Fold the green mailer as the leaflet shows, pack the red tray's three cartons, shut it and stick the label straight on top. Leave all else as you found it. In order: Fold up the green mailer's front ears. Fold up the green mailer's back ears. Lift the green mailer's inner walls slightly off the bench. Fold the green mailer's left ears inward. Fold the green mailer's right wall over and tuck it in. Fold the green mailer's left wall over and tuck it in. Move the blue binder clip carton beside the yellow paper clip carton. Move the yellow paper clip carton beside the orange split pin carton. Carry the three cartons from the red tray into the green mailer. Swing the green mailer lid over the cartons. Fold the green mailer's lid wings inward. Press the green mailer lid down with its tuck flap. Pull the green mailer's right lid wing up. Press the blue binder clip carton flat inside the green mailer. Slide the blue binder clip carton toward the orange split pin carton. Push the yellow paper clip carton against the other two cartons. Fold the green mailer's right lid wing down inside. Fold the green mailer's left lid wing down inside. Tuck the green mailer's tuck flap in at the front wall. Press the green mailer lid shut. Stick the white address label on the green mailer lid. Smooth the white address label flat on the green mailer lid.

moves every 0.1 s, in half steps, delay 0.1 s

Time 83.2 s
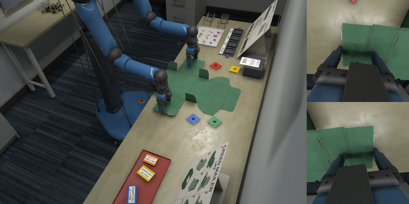C547 R496769495510600498460502408091e426706541 L545769593507600493450498414091e475706639

R511470515489510470500 L494470482482490475500
R519468515492520478500 L498466477485480480500
R519462521497514487500 L496460473490486490500
R518452528 L489452470
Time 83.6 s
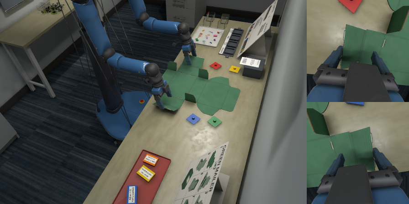C547 R498760498528595487452503412090e415710550 L544760589526595485458497409091e464710645

R520446535501500498500 L482446462
R523446542 L479444457
R523450548 L476448454
R526456550 L474456450
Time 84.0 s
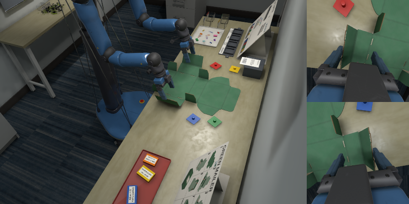C547 R502750506528595487452503413090e416710551 L540750581526595484458496409090e465710642

R528462551 L474462447
R525472549 L475472451
R516484531 L486484470500500500500
L495496491
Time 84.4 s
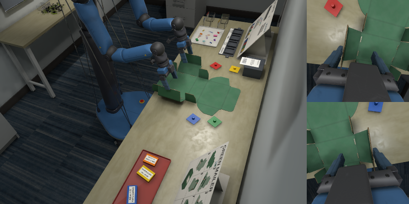C547 R507743516528595487452503412090e420710552 L535743571527595484458497409090e467708636

R502500501 L498500499
hold
R498498496 L502498504
R486488470 L514488530
R475474448 L528474551
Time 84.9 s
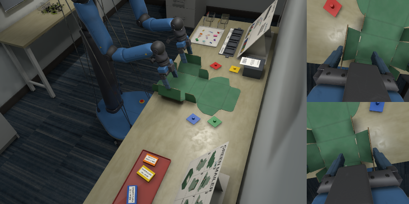C547 R507742516528595488452503412090e420710552 L535742571527595484458497409090e466708636

R477452458 L523454542
R484442484498496499489 L512442520500504500500
R481468526489470501500 L515468494505524497500
R472506562480444502478 L522508477509548495500
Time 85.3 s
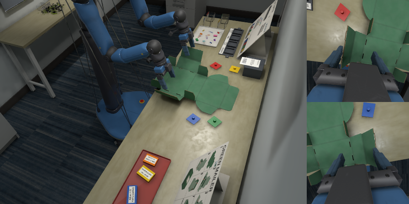C547 R503733508529595488453503412090e420709549 L539733579526595483456496410090e469708638

R465522580477434502500 L525526469511558493500
R464524582475432502467 L525528469511558493500
R464524582475430502500 L525526469511558493500
R465524580477430502484 L525526469511560493500
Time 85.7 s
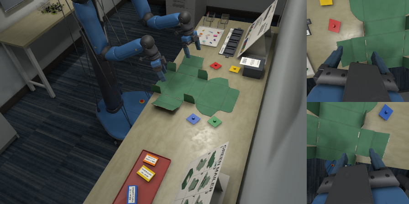C547 R495737526534593487505484401057e403713560 L546738572522596481421506439090e475705633

R465524580477432502500 L524526468511560493500
R467524581477432502489 L524526468511560493500
R468526583477434502500 L524526468511560493500
R474526585480440502486 L525526469511558493500
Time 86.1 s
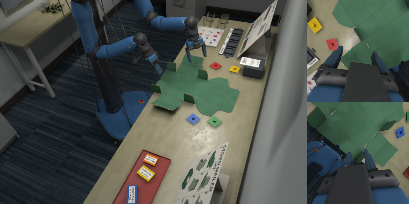C547 R487742544539591489554468422034e387712563 L551744565518596480403514482090e482700627

R490530590484454500500 L525526469511558493500
R508534597489466501487 L524528471511558493500
R525538601494482501500 L522532474509552495500
R540542603500494500494 L519536480507542495500
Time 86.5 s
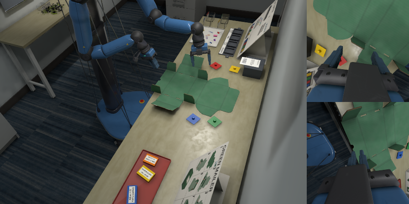C547 R486749565542591492575461448005e385712559 L557751558513597481405518526090e489693621

R541550591 L513544487504528495500
R540554574 L505552494503516497500
R534556554 L500552497
R526554534 L498546499
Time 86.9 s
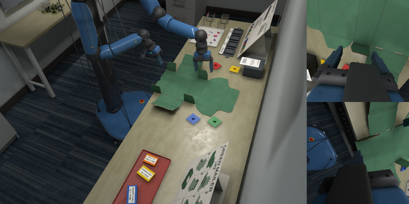C547 R494761584542591492576460449000e396713560 L559761556512598482412519545090e493689618

R517538517 L499532502
R509518508 L500516500
R503506503 L500506500
hold
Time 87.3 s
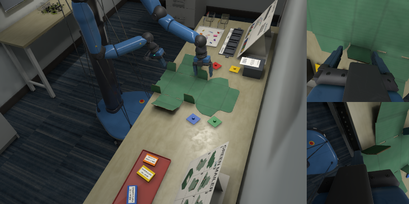C547 R498768587542591492576461448000e399713561 L559768556512598482412519544090e494688617

R500500500
hold
L497500500
R507500495 L482500503500502500500
R513496490498502499500 L467496509502502501500
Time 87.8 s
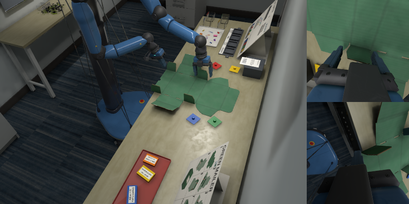C547 R498768587542591493576461448000e399713562 L558768556512598482412519544090e492690618

R517480488495508493500 L464484512507500504500
R522462489490512490500 L471470513512500507495
R530458486490514487500 L470470514515500510500
R537462481487512484500 L470472514517498511487
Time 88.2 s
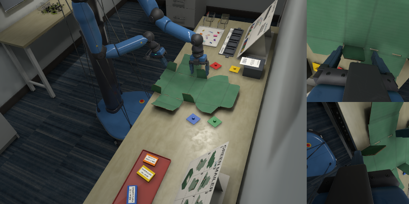C547 R502763585545588486570455445000e402713563 L552763558509599487412514546091e488693619

R542470475468494482500 L470476514517500511500
R544476472453478482500 L469480516515500513487
R540482473459482477500 L469488516513500513500
R538488476473488473500 L470496514510500513493
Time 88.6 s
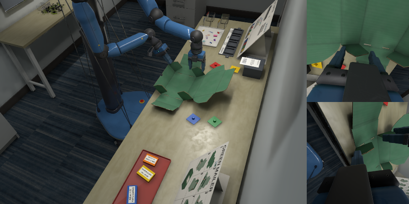C547 R510756580558575470566434463000e403713564 L547756560503600497411504546072e488692617

R535494480471472469500 L470500514508500512500
R535498480464456468500 L470502514508502512500
R527502480469468462500 L470504514507502514500
R520504482486488454500 L470506514505500512500
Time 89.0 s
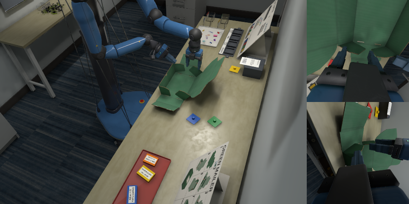C547 R517754577578555470555417489000e399713561 L542754563498600501411498546066e487693618

R513506490493496461500 L470510517504500508492
R509508495496498473500 L468516517503500503500
R508508496500500484500 L470518517500500500500
R505506497501502493500 L474520515498500499500
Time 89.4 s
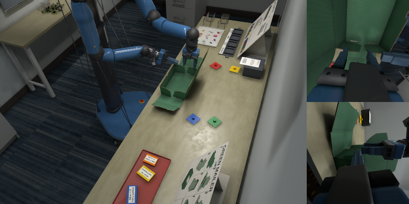C547 R520754575592527472528404499000e396713560 L536754565495600502411494546058e483697621

R503504497500500497500 L481520510498500496500
R501502498500500500500 L491520505498500493500
R501496498 L497518503498500496494
R500488497 L496518505500500500500
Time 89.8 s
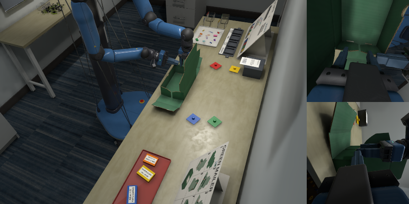C547 R520754574593523471524403499000e397713561 L532756567500600499411501546058e477701625

R480478481503502500500
R445470450506504502500 L496518505
R429470426515510504500
R438478415528520507500
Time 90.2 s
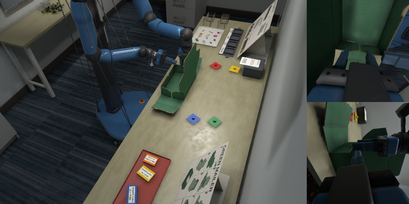C547 R512748567592526470526404495000e384712556 L532757567501600498411502546054e477701626

R457488410541530510500
R475498407551538514500
R484504406557542516500
R485506408558544517500
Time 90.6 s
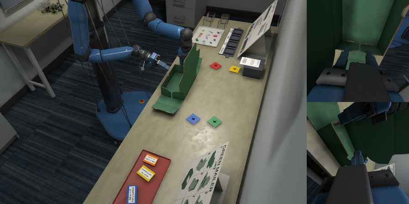C547 R503746547580545461528414457000e378711559 L532757567501600499411502546053e477701626

R481506409560546518500
R482506412560544518500
R483506414560544516500
R485504415560544516500
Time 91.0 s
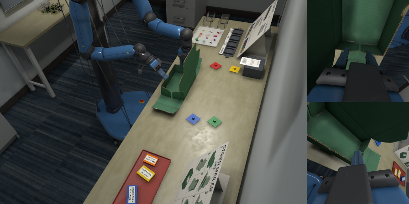C547 R500747529562569463518442421000e385712563 L532757567501600498411502546053e477701626

R483504416558544517500
R483502416560544518500
R485500418560544518500
R485500418558542517500
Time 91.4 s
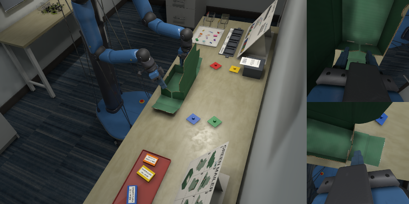C547 R496748510543589483492485401000e403713558 L532757567501600498411502546053e477701626

R484504419556540517500
R482510421550536515500
R482528428538526511500
R479554434522514502500
